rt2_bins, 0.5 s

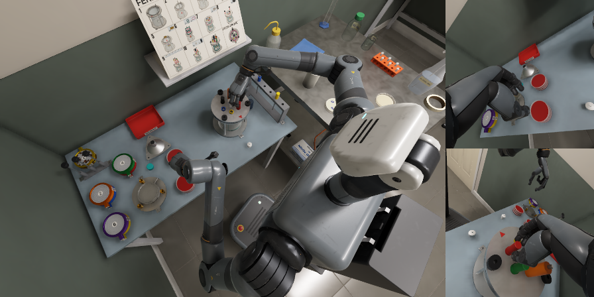R 519 -280 214, -2 7 -100, 0 100 7, 22, tips 16 28 124, 25 67 125, 6 67 124, -13 40 67. L 475 131 244, 1 1 -100, -100 -3 -1, 37, tips 17 -20 124, 26 -73 125, 6 -73 125, -13 -40 66. Base. Camera 180 229 1043, 27 -30 -92, -77 -64 -2

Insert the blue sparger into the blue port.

0 137 78 159 126 127 79 171 128 128 128 128 128 128 128 128 128 128 128 128 128 128 128 128 128 128 157 128 128 128 128 128 128 128 128 128 128 128 128 128 128 128
